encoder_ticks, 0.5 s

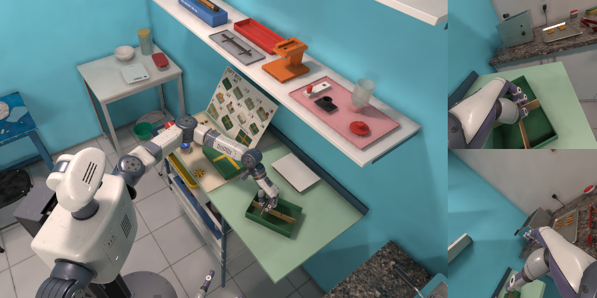R joints 9 16 -14 141 12 -49 98, 500 -82 269, 50 86 3, 86 -50 8, 96, tips 15 -12 123, 21 106 124, 4 106 125, -13 107 122, -28 104 102. L joints 60 71 -64 92 99 -47 -2, 581 341 76, -4 -31 -95, -94 33 -7, 0, tips 15 -39 124, 24 -54 125, 6 -52 125, -10 -42 58, -22 -41 52. Torso joints 729. Camera 562 -422 1248, -14 66 -74, 98 22 1
2147,2233,1887,3654,2183,1489,3166,96,15,-12,123,21,106,124,4,106,125,-13,107,122,-28,104,102,2736,2852,1316,3100,3180,1514,2029,0,15,-39,124,24,-54,125,6,-52,125,-10,-42,58,-22,-41,52,729

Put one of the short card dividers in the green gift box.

2147,2233,1887,3654,2183,1489,3166,96,15,-12,123,21,106,124,4,106,125,-13,107,122,-28,104,102,2705,2843,1325,3064,3242,1526,1977,0,14,-45,122,23,-51,124,6,-49,124,-10,-42,57,-21,-41,52,729
